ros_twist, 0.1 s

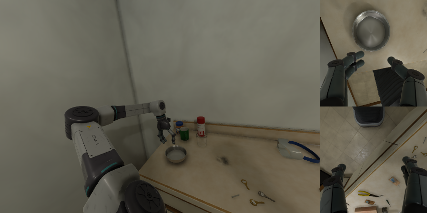R 488 49 250, 0 0 -100, 0 100 0, 126, tips 0 -75 146, 12 74 147, -12 74 147. L 267 676 160, 12 -11 -99, 58 -80 16, 54, tips 0 41 146, 12 -29 147, -12 -29 147. Camera 100 93 551, 24 94 -25, 95 -27 -13

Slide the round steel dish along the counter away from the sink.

right_twist: {linear: {x: 0.000, y: 0.000, z: 0.000}, angular: {x: 0.00, y: 0.00, z: 0.00}}
right_gripper: {position: 0.126}
right_thumb: {thumb_x: 0.000, thumb_y: 0.000, thumb_z: 0.000}
right_index: {index_x: 0.000, index_y: 0.000, index_z: 0.000}
right_middle: {middle_x: 0.000, middle_y: 0.000, middle_z: 0.000}
left_twist: {linear: {x: -0.063, y: 0.126, z: -0.112}, angular: {x: -0.08, y: -0.09, z: 0.55}}
left_gripper: {position: 0.041}
left_thumb: {thumb_x: 0.000, thumb_y: -0.048, thumb_z: 0.000}
left_index: {index_x: 0.000, index_y: 0.013, index_z: 0.000}
left_middle: {middle_x: 0.000, middle_y: 0.013, middle_z: 0.000}
